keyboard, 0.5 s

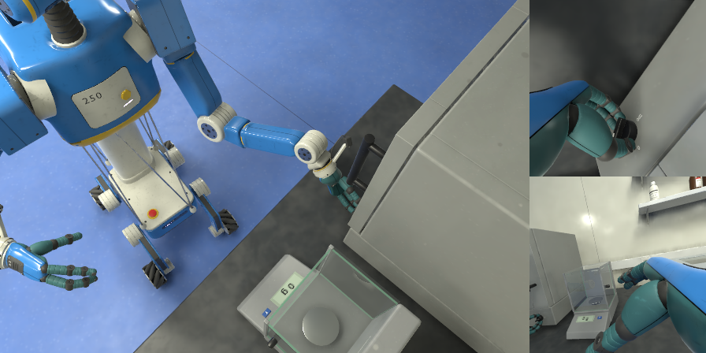R -371 884 246, 82 46 33, 51 -34 -79, 96, tips 15 -12 123, 21 106 124, 4 106 125. L 274 1113 444, 62 2 -78, -9 -99 -10, 28, tips 15 -26 124, 21 -69 125, 4 -67 125. Camera 1185, 1 90 44, 100 -1 0

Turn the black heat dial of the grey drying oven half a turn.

L> r1 i33 e5 l26 x16
